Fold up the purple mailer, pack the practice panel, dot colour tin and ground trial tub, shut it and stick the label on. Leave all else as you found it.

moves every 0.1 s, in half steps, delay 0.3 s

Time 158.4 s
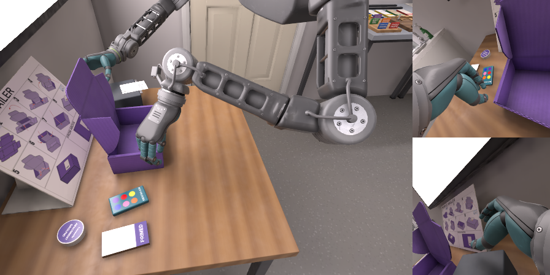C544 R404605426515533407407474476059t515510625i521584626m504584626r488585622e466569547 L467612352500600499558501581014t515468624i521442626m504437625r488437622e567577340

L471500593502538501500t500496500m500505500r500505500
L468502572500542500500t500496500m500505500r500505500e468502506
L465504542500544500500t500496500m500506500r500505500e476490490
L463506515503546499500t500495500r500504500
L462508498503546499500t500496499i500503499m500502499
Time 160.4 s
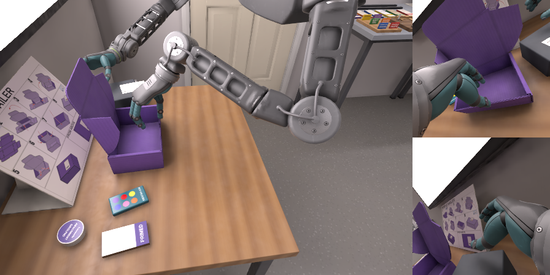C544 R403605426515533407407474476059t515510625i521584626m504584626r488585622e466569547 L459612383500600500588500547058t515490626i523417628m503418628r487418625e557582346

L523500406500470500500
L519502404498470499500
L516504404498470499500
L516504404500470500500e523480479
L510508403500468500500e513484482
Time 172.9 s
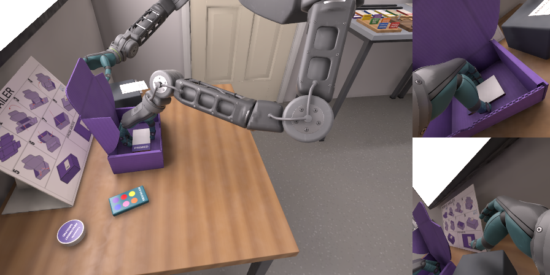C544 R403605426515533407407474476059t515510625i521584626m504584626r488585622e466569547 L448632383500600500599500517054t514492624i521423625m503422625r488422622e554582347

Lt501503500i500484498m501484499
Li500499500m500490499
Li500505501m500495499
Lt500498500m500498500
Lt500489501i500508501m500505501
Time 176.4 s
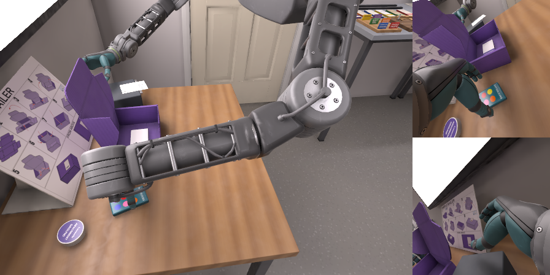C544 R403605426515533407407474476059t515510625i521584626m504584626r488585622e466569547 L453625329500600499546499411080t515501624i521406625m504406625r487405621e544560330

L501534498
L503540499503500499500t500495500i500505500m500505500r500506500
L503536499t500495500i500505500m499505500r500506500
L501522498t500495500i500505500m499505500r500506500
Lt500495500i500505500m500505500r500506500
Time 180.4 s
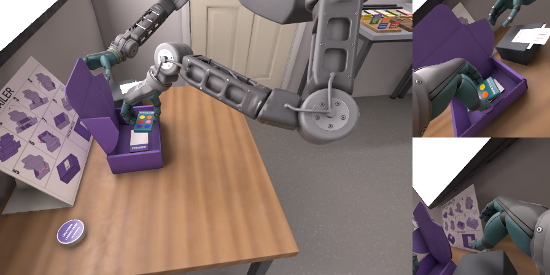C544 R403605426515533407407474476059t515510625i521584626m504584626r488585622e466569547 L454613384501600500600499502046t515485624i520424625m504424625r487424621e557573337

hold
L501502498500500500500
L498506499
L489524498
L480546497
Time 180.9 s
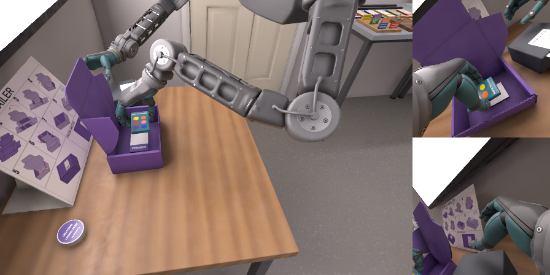C544 R404605426515533407407474476059t515510625i521584626m504584626r488585622e466569547 L450614383500600500598500518046t515485624i520424625m504424625r487424621e553577342

L483558497
L491560499
L497550501
L500534500
L501518498
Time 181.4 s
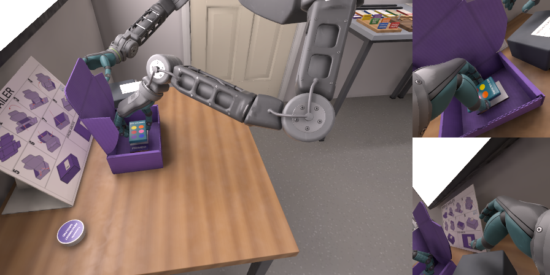C544 R403605426515533407407474476059t515510625i521584626m504584626r488585622e466569547 L447624383500600500598500518046t515485624i520424625m504424625r487424621e552579344

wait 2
L500502500
Lt499480496i500512498m501507498r500502500
Lt500493500i500504500m500502500r500501500
Lt500501500i500499500m500499500r500499500
Lt500503500i500497500m500497500r500497500
Lt500504500i500495500m500495500r500494500
Lt500515500i500483500m500483500r500484500
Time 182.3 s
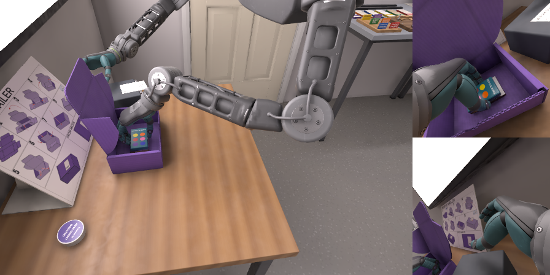C544 R403605426515533407407474476059t515510625i521584626m504584626r488585622e466569547 L447630383500600500598500518048t515487624i520424625m504424625r487424621e553581346

Lt500516500i500481500m500482500r500483500
Lt500512500i501486500r500486500
hold
hold
Lt500499500m500499500
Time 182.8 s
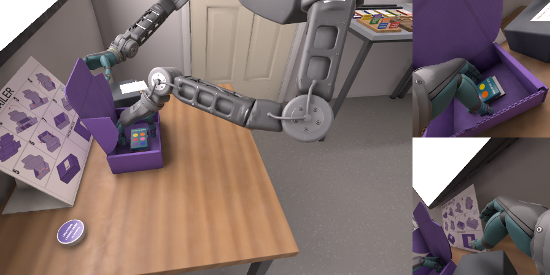C544 R403605426515533407407474476059t515510625i521584626m504584626r488585622e466569547 L447630383500600500598500518081t515502625i520405626m504406625r487407621e553581346

hold
L500496500
L500476500m501499500
L500450500m500499500
L509420501498498499500
L527406502498496499500
L561434500500492500500e532478471
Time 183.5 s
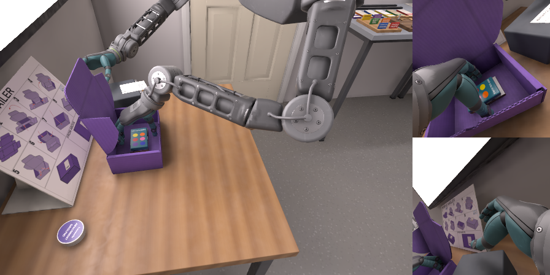C544 R403605426515533407407474476059t515510625i521584626m504584626r488585622e466569547 L447628383500600500598500518085t515503625i521403626m504403625r487403621e553581346

L587474488501488498500m500501500
L580498450501488498500
L554502411500490500500
L533502389500492500500
L524502385501492498500
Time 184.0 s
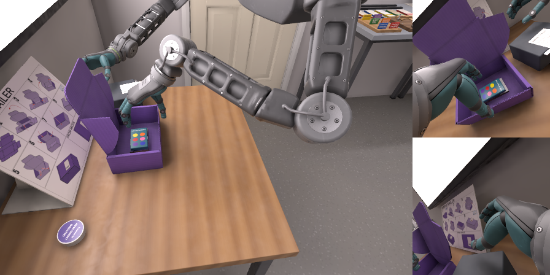C544 R403605426515533407407474476059t515510625i521584626m504584626r488585622e466569547 L461611381500600500597500525085t515503625i521403626m504403625r487403621e564574337

L516506386501492498500
L506508387500492500500e529436468
L483512391500492500500
L459518395500492500500
L441524405499492502500
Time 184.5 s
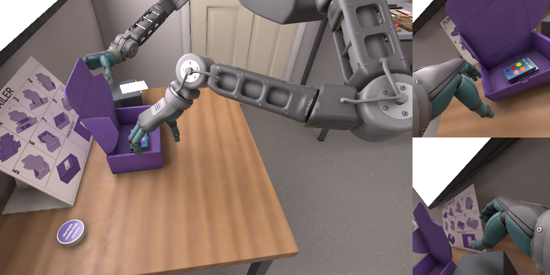C544 R404605426515533407407474476059t515510625i521584626m504584626r488585622e466569547 L469612351500600501595499532085t515503625i521403626m504403625r487403621e578556326

L433526414499492502500
L423524422500492500500
L411522431498492499500
L401522444497492501500
L396522452499492502500
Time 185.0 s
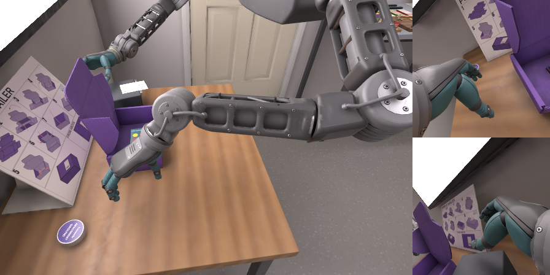C544 R403605426515533407407474476059t515510625i521584626m504584626r488585622e466569547 L457617326500600501592500539085t515503625i521403626m504403625r487403621e570559327

L395522457499492502500
L402520461497492501500
L439512477
L478504494
hold
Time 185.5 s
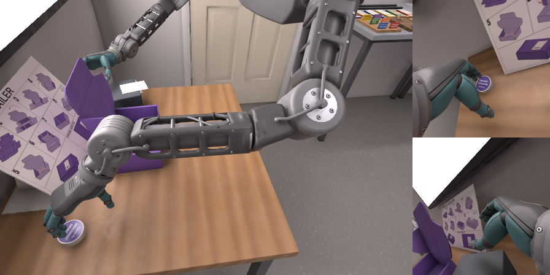C544 R403605426515533407407474476059t515510625i521584626m504584626r488585622e466569547 L431623310500600501589499546085t515503625i521403626m504403625r487403621e542567335

hold
L499516502500502500500t500496500i500504500m500505500r500506500
L497532501500504500500
L502540501500506500500t500496500m500505500r500506500
L502536501t500496500i500503500m500505500r500506500
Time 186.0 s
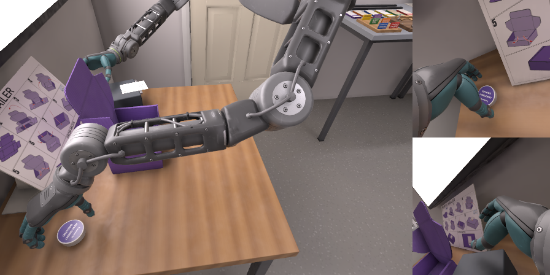C544 R404605426515533407407474476059t515510625i521584626m504584626r488585622e466569547 L424625307500600500588500547085t515503625i521403626m504403625r487403621e533566339

L502522501i500503500m500505500r500506500
Lt500497500i500503500m500505500r500506500
Lt500497500i500503500m500505500r500505500
Lt500497500i500503500m500505500r500505500
L500500500500502500500t500497500i500503500m500505500r500505500
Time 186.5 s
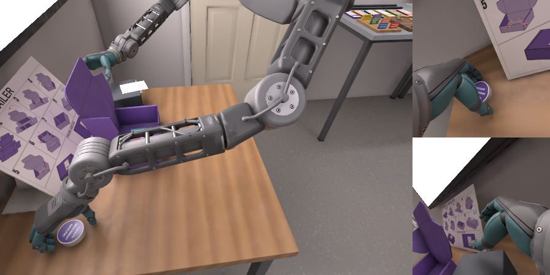C544 R403605426515533407407474476059t515510625i521584626m504584626r488585622e466569547 L424633307500600500590500544072t515497625i521408626m504411625r487413621e531568341

Lt500496500i500503500m500505500r500505500
Li500504500m500505500r500505500
Lt500496500m500505500r500505500
Lt500496500i500504500m500505500r500505500
Lt500496500i500504500m500505500r500505500
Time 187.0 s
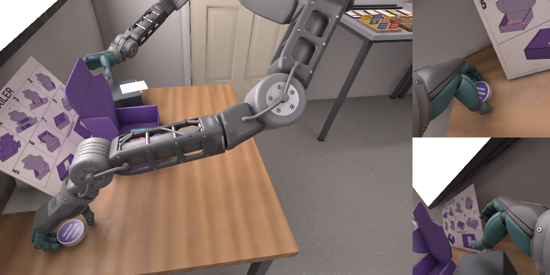C544 R403605426515533407407474476059t515510625i521584626m504584626r488585622e466569547 L424633307500600500590500544062t515493625i521413626m504418625r487420621e531568341

Lt500501500i500504500m500501500r500505500
Li500504500r500505500
Li500505500r500505500
Li500505500r500505500
Li500506500r501500500
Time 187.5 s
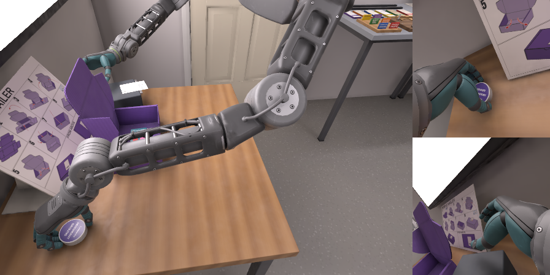C544 R403605426515533407407474476059t515510625i521584626m504584626r488585622e466569547 L424633307500600500590500544054t515490625i521419626m504423626r487429621e531568341

Li500506500m500499500
Li500506500
Li500502500m500501500
L500500500t500488499i500506498m500504499r500501500
L500492500t501477497i500510497m500507498r500502499
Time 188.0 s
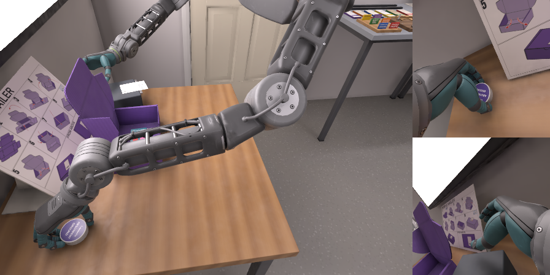C544 R403605426515533407407474476059t515510625i521584626m504584626r488585622e466569547 L424633307500600500590500544052t516492625i521426626m504423625r488431622e531568341

L500482500t502471495i499514496m500508498r500503499
L500476500t501474496i499514497r500504499
L500476500t501472495i499517496m501510498
L500486500
hold
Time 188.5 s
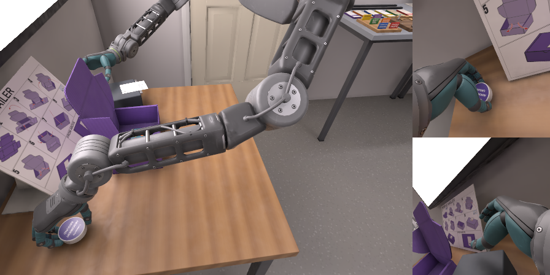C544 R403605426515533407407474476059t515510625i521584626m504584626r488585622e466569547 L424630307500600500590500544047t516489624i521428625m503425625r488431621e532567340

Lm500509498
hold
L502492501
L513460510500510500500
L527432521500522500500e549482462
L546444533500534500500
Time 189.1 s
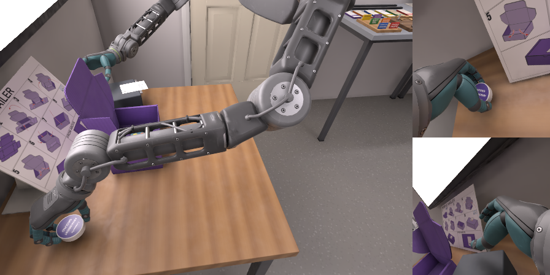C544 R403605426515533407407474476059t515510625i521584626m504584626r488585622e466569547 L424628307500600500590500544047t516489624i521429625m504425625r487431621e532567340

L559472546500542500500
L565488554500548500500
L565492554500550500500
L566490550503548499500
L564490549503548499500
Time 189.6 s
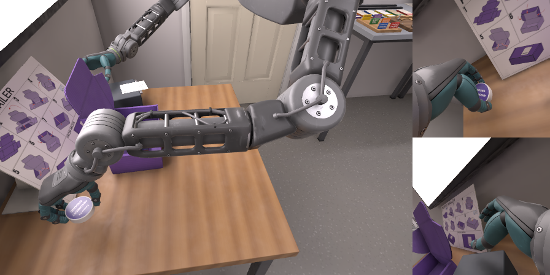C544 R403605425515533407407474476059t515510625i521584626m504584626r488585622e466569547 L433617314500600499598500522047t516489624i521429625m503425625r487431621e546564332

L563492550500550500500t500472495
L565492551500550500500
L565492551503548499500
L563492550503548499500
L560492556501550498500
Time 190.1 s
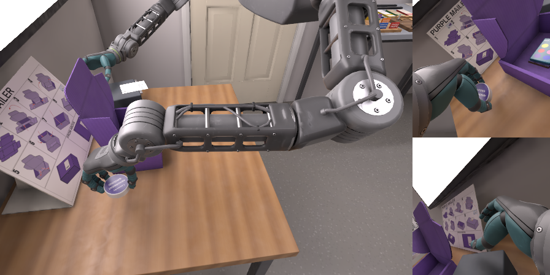C544 R403605426515533407407474476059t515510625i521584626m504584626r488585622e466569547 L450615328500600499597500477047t516489624i521429625m503425625r487431621e562559326

L552492565500548500500
L530494584500544500500
L509496604501538498500
L488498615501532498500
L476500615501528498500
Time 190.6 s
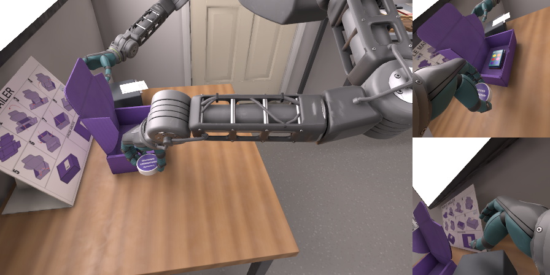C544 R403605426515533407407474476059t515510625i521584626m504584626r488585622e466569547 L466612343499600499577500436047t516489624i521429625m503425625r487431621e572553323

L472500614501524498500
L465500607502522501500
L438506574502518501500t499472495m501509498r501504499
L418510539500512500500
L441506515
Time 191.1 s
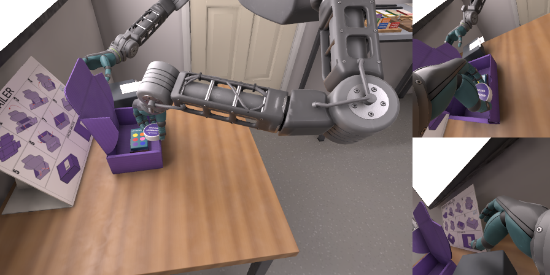C544 R403605426515533407407474476059t515510625i521584626m504584626r488585622e466569547 L464612373501600500555500417047t516489624i521429625m503425625r487431621e560563328

hold
hold
L504500498
hold
hold
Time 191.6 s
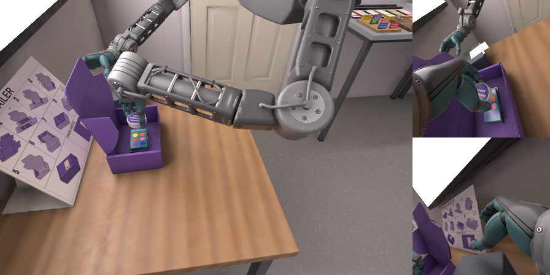C544 R403604426515533407407474476059t515510625i521584626m504584626r488585622e466569547 L450614384500600500547500412047t515489624i521429625m504425625r488431621e544569336

L498500499
L498500499
hold
hold
hold
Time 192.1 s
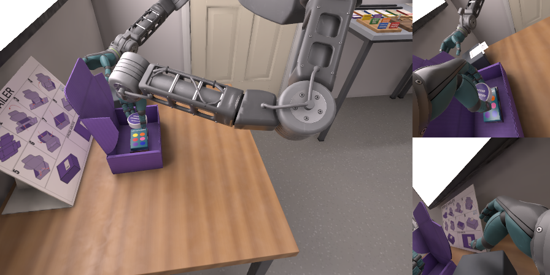C544 R403605426515533407407474476059t515510625i521584626m504584626r488585622e466569547 L450614384500600500547500412047t515489624i521429625m504425625r488431621e544569336

L500498500
R499500486 L494508499
R499498460501498498500 L485528498
R502498440501496498500 L483542497
R507496436 L488548497
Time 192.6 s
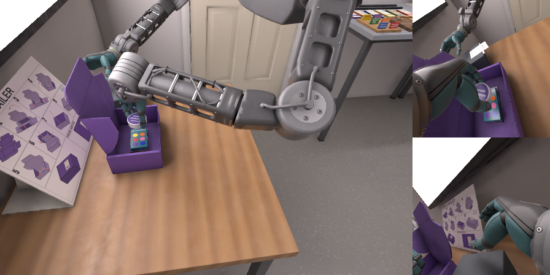C544 R403605425515533407407474476059t515510625i521584626m504584626r488585622e466569546 L450614384500600500547500412047t515489624i521429625m504425625r488431621e543570337

R513500437 L496544500
R517500442 L502534501
R514500455 L500526500499498502500
R506500478 L500524500e502500501
R507498497 L500520500
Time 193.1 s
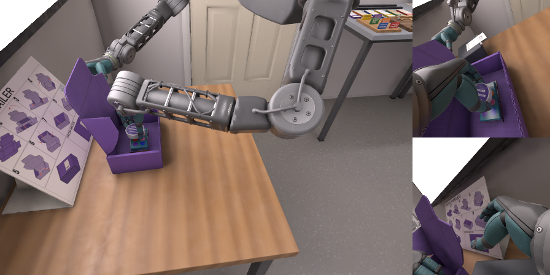C544 R405604410517533407407475474059t515510625i521584626m504584626r488585622e464572536 L447625384500600500547500412047t515489624i521429625m504425625r488431621e542572340

R515496507
R525496509 Lt501471495m500508498r500503500
R531494507
R532494505
R530496504
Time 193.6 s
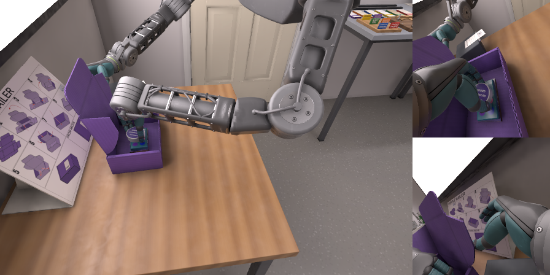C544 R409604406517533407407475474059t515510625i521584626m504584626r488585622e466575532 L447627384499600500548500412047t516490624i522430625m504426625r488432621e542572340

R535496500499500497500 L504516500
R543494491500502493500t501498500
R541490478505504489500 Lr500504499
R528484466507506485500t503495500
R513478459512506484500t504494500
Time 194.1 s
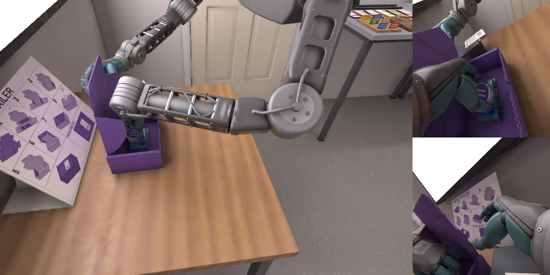C544 R418602406517533407406477475056t513513624i521584626m504584626r488585622e476582536 L446627384499600500548500412047t516490624i522430625m504426625r488432622e542572340

R504478455519508484500t505490500e503514450
R496478453524510484500t506488501e492508441
R491478454526510485500t505486500e484502434
R490484466522508488500t504489500
R496492483
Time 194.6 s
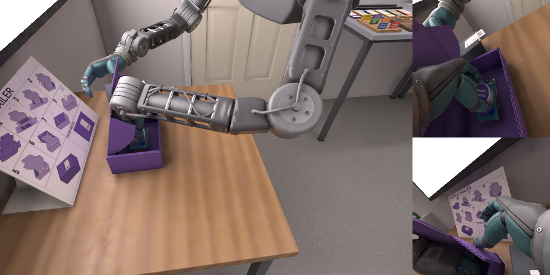C544 R420598398516542411403491478054t514515624i521584626m504584626r488585622e479586528 L446627384499600500548500412047t516490624i522430625m504426625r487433621e542572340

Rt500497500
Rt499499500
Rt498501500
Rt498502500
Rt498503500
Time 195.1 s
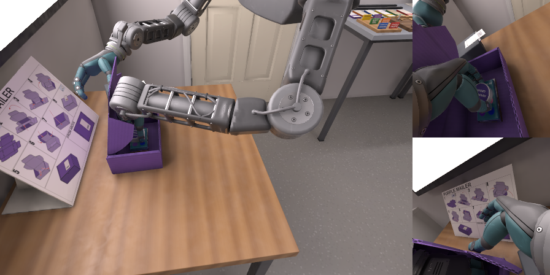C544 R418596392516551416402501482065t518504624i521584626m504584626r488585622e476586518 L446627384499600500548500412047t516490624i522430625m504426625r487433621e542573340

R503502502t498503500
hold
Rt498502500 Lt499471495
hold
Rt498501499
R501502503499498502500t498501499
R495508511490494508500
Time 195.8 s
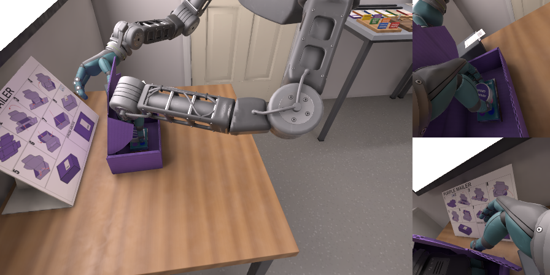C544 R419596393516551416402501482060t516509625i521584626m504584626r488585622e476586519 L446627384499600500548500412047t516490624i522430625m504426625r487433621e542573340

R489512521482492517500
R486514527479490520500
R486514527477490519500t500498501
R485514533478492517500
R487518541482492515500
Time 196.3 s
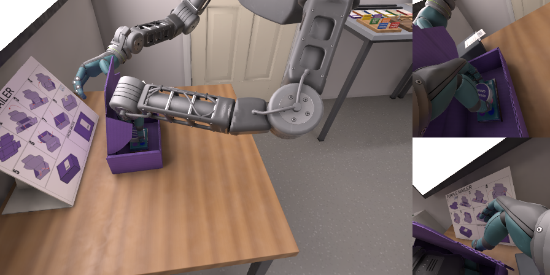C544 R417597395516545412403490478058t514511624i521584626m504584626r488585622e476586522 L446627384499600500548500412047t516490624i522430625m504426625r487433621e542573340

R488518549488494509500t501500500
R495518553
R517514537500500500500
R540510515
R549510500499502497500
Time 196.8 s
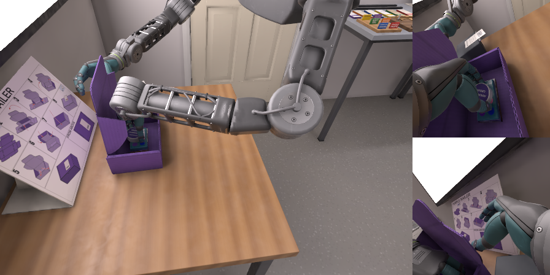C544 R413601406517533407407474474060t514509625i521584626m504584626r488585622e471579534 L446627384499600500548500412047t516490624i522430625m504426625r487433621e542573340

R548512494501502494500
R545510483502502492500
R541506476502502489500t502496500
R528504482500502493500t504494501
hold
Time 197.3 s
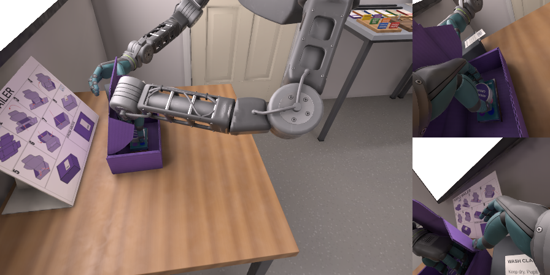C544 R423604409517533407406477475056t513513624i521584626m504584626r488585622e480584538 L446627384499600500548500412047t516490624i522430625m504426625r487433621e542573340

Rt503494500
hold
hold
R503502499
R502500497501502498500
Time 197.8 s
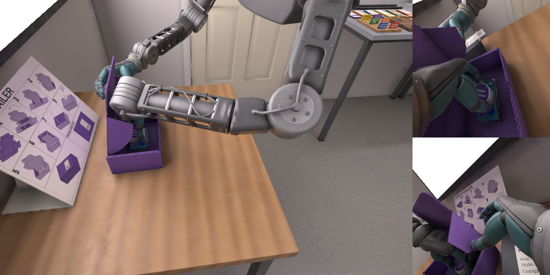C544 R427605406517533407405481476060t515509625i521584626m504584626r488585622e486589535 L446627384499600500548500412047t516490624i522430625m504426625r487433621e542573340

R502494485506502494500
R502486473511504490500 Lt498471495r501504499
R497478470515506488500t501499500
R492478471517506487500
R483476473518506490500
R479476473516506493500t501501500
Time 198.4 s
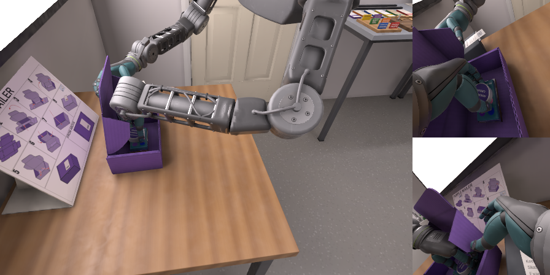C544 R427603402517537409404487477062t515507624i521584626m504584626r488585622e488591529 L446627384499600500548500412047t516490624i521430625m504426625r487433621e542573340

R481480474516506493500t501502501
R481482477514506492500t502503501
R488488485509504496500t502504501
R496496495t502505500
hold
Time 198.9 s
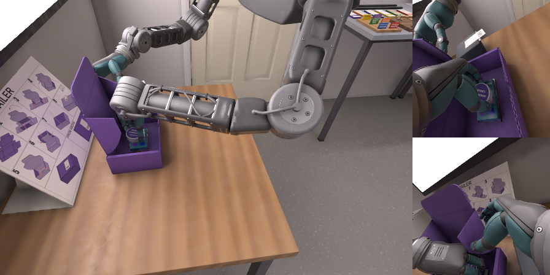C544 R423598396516548414402498480063t514506624i521584626m504584626r488585622e485592520 L446627384499600500548500412047t516490624i521430625m504426625r488433621e542573340

Rt502504500
Rt502504500
hold
Rt501500500i500496500m500495500r500495500
R503500499t500499500
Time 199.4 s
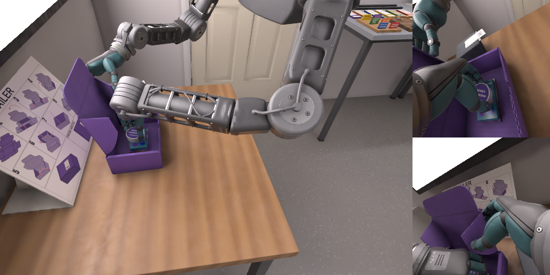C544 R421596394516552416402500482060t515509625i521584626m504584626r488585622e484591516 L446627384499600500548500412047t515490624i521430625m504426625r488433621e542573340

R506500499502500501500i500495500m500495500r500495500
R508500498504498500500t500499500i500495500m500494500r500495500
R509500496i500495500m500494500r500495500
R507500497502500501500i500494500m500494500r500495500
R508500498503500502500i500494500m500494500r500495500
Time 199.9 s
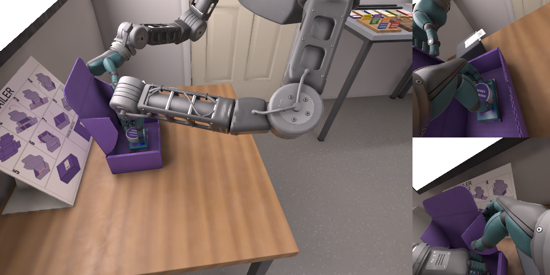C544 R422596394516552416402500482057t514508625i521580626m504579626r488580622e484591516 L446627384499600500548500412047t515490624i521430625m504426625r488433621e542573340

R508500498504498500500i500494500m500494500r500495500
R508498498i500494500m500494500r500494500
R508500498502498501500i500494500m500494500r500494500
R509500496503498502500i500494500m500494500r500494500
R508498498i500494500m500494500r500494500
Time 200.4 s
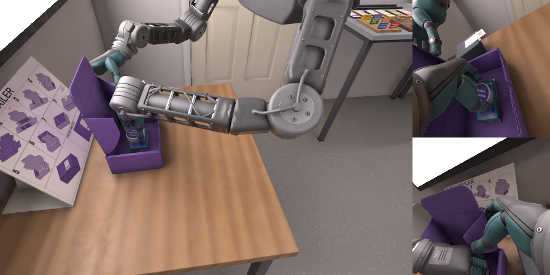C544 R423596393516555418402500480049t514507624i521571626m504570626r488572622e484591516 L446627384499600500548500412047t515490624i521430625m504426625r488433621e542573340

R508498498502500501500i500494500m500494500r500494500
R506502499503500499500i500494500m500494500r500494500
Rt502504500i500498499m500499499r500492500
Rt502518499i500493497m500497498
Rt503531496i499488495m500495497
